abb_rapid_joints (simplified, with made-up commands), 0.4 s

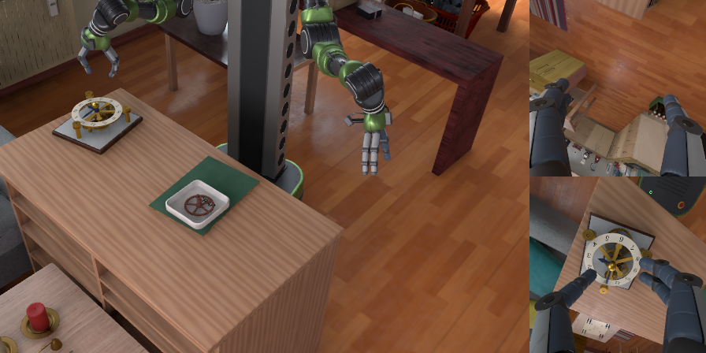R joints -1 2 112 -37 -96 -123, 491 -282 1002, 0 -1 -100, -39 92 -1, 59, tips 0 -39 145, 12 38 147, -12 38 146. L joints 41 35 74 -29 -110 -44, 532 685 1057, 33 34 -88, -94 6 -33, 126, tips 0 75 145, 12 -74 147, -12 -74 147. Torso joints 746. Base. Camera 1761 930 2073, -67 -32 -67, -46 89 4
T_ROB_R: MoveAbsJ [-0.7,2.5,112.5,-37.0,-95.5,-122.8], v10, fine, tool0;
T_ROB_R: g_MoveTo 59.4;
T_ROB_R: Set_thumb [0.0,-38.8,145.5];
T_ROB_R: Set_index [11.5,37.6,146.6];
T_ROB_R: Set_middle [-11.5,37.9,146.5];
T_ROB_L: MoveAbsJ [40.9,35.2,73.5,-29.1,-110.1,-43.7], v10, fine, tool0;
T_ROB_L: g_MoveTo 126.1;
T_ROB_L: Set_thumb [0.0,75.2,145.4];
T_ROB_L: Set_index [11.5,-74.1,146.5];
T_ROB_L: Set_middle [-11.5,-74.1,146.5];
Set_torso [746.5];
Set_base [0.0,0.0,0.0];

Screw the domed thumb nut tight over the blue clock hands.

Stop;
